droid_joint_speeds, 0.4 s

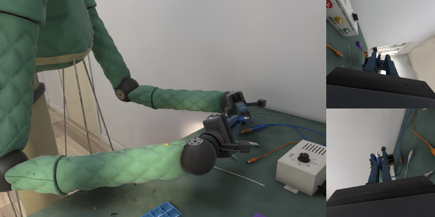R joints -18 15 18 111 -72 54 -14, 591 -367 919, 74 68 5, 28 -24 -93, 9. L joints 19 -6 -39 76 107 -63 160, 628 -352 928, -20 -96 19, -29 24 93, 26. Torso joints 834. Camera 303 -1031 1252, 11 92 -37, 99 -14 -6

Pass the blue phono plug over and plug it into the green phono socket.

[-0.07, 0.25, -0.14, 0.18, -0.77, -0.36, 0.79, 1.00, 0.25, 0.10, -0.07, -0.10, -0.14, -0.15, -0.12, 0.77, -0.002]
